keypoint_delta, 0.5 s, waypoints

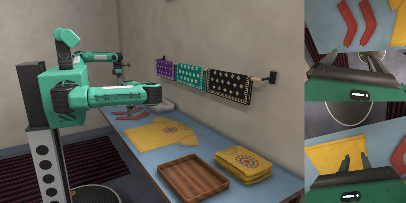R -164 515 1270, 0 100 0, -42 0 91, 36. L -278 361 1592, 0 100 0, 22 0 -98, 110. Base. Camera 637, -1 31 95, 100 3 0

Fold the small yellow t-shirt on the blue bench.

R464534502498501507499500497 L500500500500500500500500500 B500500500
